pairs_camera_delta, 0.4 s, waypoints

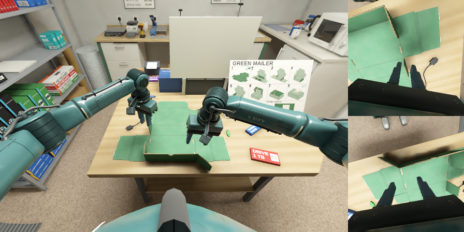R 88 96 562, -14 67 73, -99 -10 -9, 57. L -125 26 647, 0 73 68, -88 -33 35, 25. Base. Head 0 43. Camera 560, 0 -73 -68

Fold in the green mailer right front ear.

R: position x=+20 y=+68 z=-34 rotation rx=-4.6 ry=-4.0 rz=+3.8 grip=-57 | L: position x=+39 y=+32 z=-34 rotation rx=-0.2 ry=+33.6 rz=+31.5 grip=+55 | base forward=+0 left=+0 turn_left=+0.0
